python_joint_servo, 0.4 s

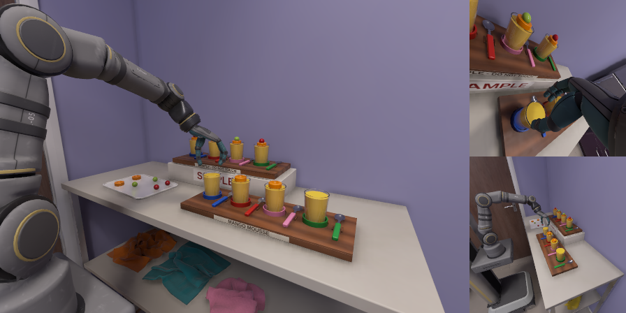R joints -32 11 -23 97 -34 59 77, 512 -3 128, 0 0 -100, 60 -80 0, 48, tips 12 9 105, 20 70 105, 6 70 106. Torso joints 440. Base. Camera -1 -400 283, 84 50 -21, 52 -86 0
arm.servo_j([-0.554, 0.184, -0.405, 1.694, -0.585, 1.031, 1.336])
arm.gripper.move(0.048)
arm.move_thumb(0.012, 0.009, 0.105)
arm.move_index(0.020, 0.070, 0.105)
arm.move_middle(0.006, 0.070, 0.106)
torso.move(0.440)
base.move(0.000, 0.000, 0.000)

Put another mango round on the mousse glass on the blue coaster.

arm.servo_j([-0.616, 0.165, -0.305, 1.736, -0.573, 0.900, 1.185])
arm.gripper.move(0.049)
arm.move_thumb(0.012, 0.008, 0.105)
